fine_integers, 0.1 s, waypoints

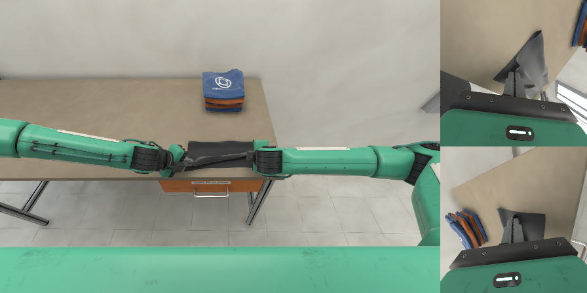R 547 -139 828, 67 1 -74, -74 0 -67, 2. L 505 119 824, 43 -47 -77, 52 -57 64, 2. Base. Head 0 52. Camera 130 0 1407, 61 0 -79, 0 -100 0
54687,-13914,82791,-17896,17936,-6813,211,50496,11850,82358,23083,8987,3188,195,0,0,0,-11,9066

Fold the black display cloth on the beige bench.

55601,-13996,83694,-17969,17921,-6762,0,51369,11917,83194,23053,9073,3184,0,-11,3,-1,20,9058
